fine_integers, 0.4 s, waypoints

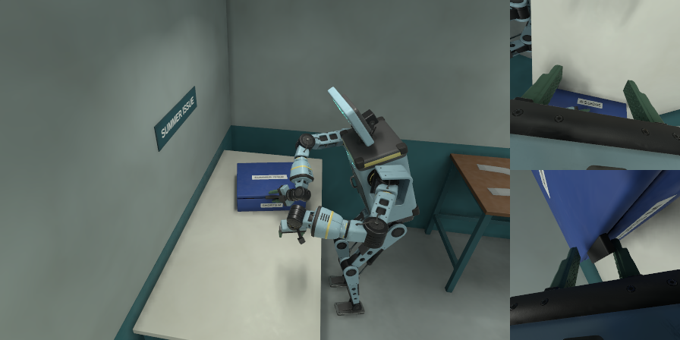R 564 -8 118, 71 -51 -48, -38 29 -88, 46. L 506 370 191, 0 -41 -91, 100 5 -2, 90. Base. Camera 706 1491 1292, -2 -83 -55, -100 2 1
56391,-838,11804,-10622,21088,-12426,4646,50557,36954,19077,19351,20445,-4370,8983,0,0,0

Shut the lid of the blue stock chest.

56511,-1211,11218,-10742,21052,-12593,4558,50537,36886,19107,19355,20448,-4364,8983,-21,-11,-1
